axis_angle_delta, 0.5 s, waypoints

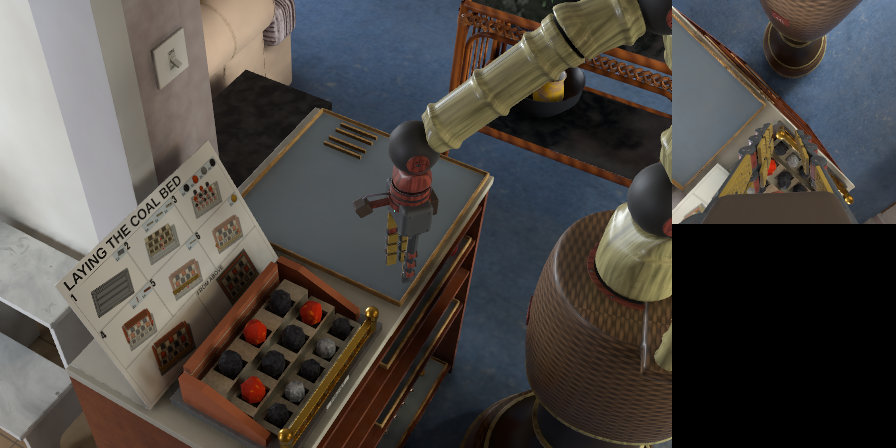R 447 162 211, 0 0 -100, -55 84 0, 36. Base. Camera 297 1135 1369, 18 -65 -73, -96 -28 1

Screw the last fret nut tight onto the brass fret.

done
